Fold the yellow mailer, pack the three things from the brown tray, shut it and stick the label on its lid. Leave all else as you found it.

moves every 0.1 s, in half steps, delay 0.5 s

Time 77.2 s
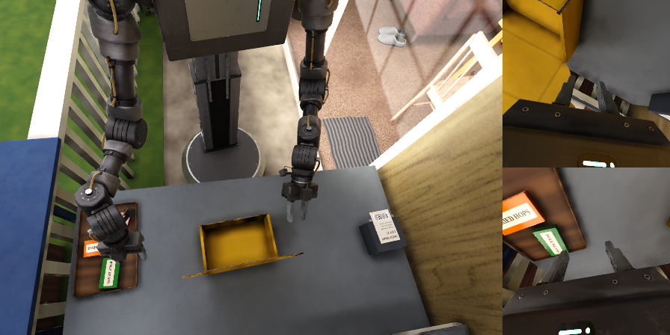C566 R416733269503594467600499508074e414686359 L555722300497565424594528520040e573695418

hold
hold
hold
hold
R500500500
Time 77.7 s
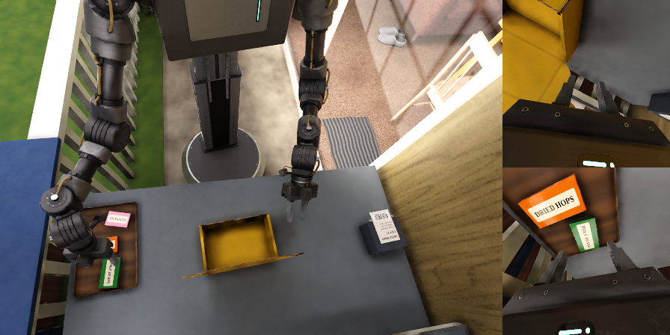C566 R399734266502595469600500505075e407682356 L555722300497565424594528520040e573695418

R500498502 L500498502
R498494504 L498498504
L498498504
R498498502
hold
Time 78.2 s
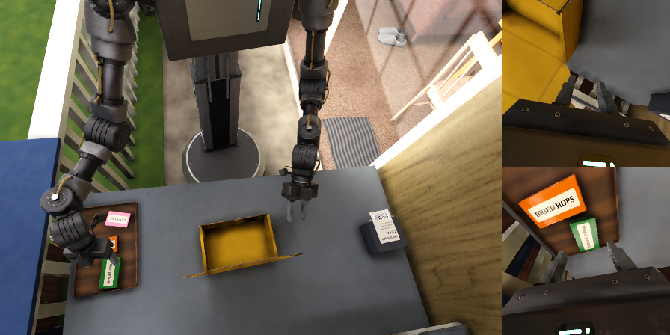C566 R399734266501595469600500505075e407682356 L555722300497565424594528520040e572695418

hold
R502506498
R501532490
R500564480
R499584474
